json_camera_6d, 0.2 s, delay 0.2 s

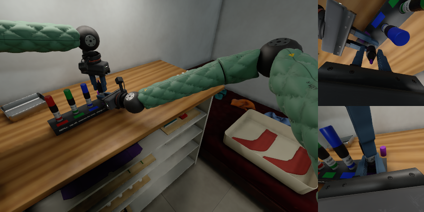R -271 -49 702, -84 -17 52, 52 -51 69, 20. L -268 -82 676, 0 81 59, -96 -16 21, 34. Base. Camera 437, 0 -80 -60
{"right": {"position": [-0.271, -0.049, 0.702], "rotation": [-0.147, -0.846, -0.512, 0.524, -0.505, 0.686], "gripper": 0.020}, "left": {"position": [-0.268, -0.082, 0.676], "rotation": [-0.266, 0.571, -0.777, -0.964, -0.157, 0.214], "gripper": 0.034}, "base": [0.000, 0.000, 0.000]}

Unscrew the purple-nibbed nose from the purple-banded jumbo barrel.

{"right": {"position": [-0.271, -0.049, 0.702], "rotation": [-0.146, -0.846, -0.512, 0.524, -0.505, 0.686], "gripper": 0.000}, "left": {"position": [-0.268, -0.082, 0.676], "rotation": [-0.929, 0.221, -0.296, -0.369, -0.553, 0.747], "gripper": 0.034}, "base": [0.000, 0.000, 0.000]}
